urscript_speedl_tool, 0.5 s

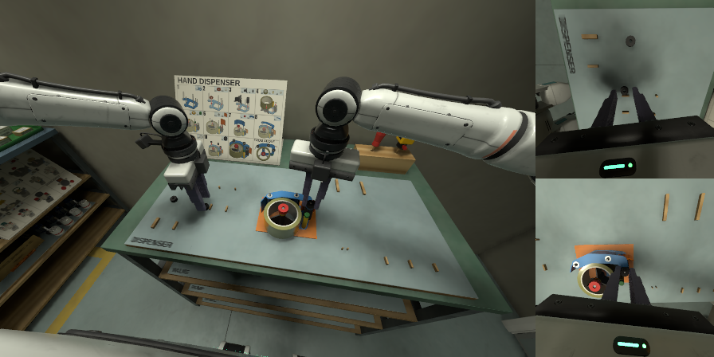R 114 376 285, 0 100 0, 95 -1 -31, 20. L -189 417 321, 0 100 -1, 0 1 100, 36. Base. Head 8 45. Camera 468, 0 71 70, 100 0 0

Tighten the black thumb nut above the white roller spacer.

speedl(in_tool([-0.001, 0.000, 0.001, 0.00, 0.00, 1.33]), a=5) # right
rq_move(238) # right
speedl(in_tool([0.000, 0.000, 0.000, 0.00, 0.00, 0.00]), a=5) # left
rq_move(183) # left
set_base([0.000, 0.000, 0.000])
set_head([0.00, 0.00])
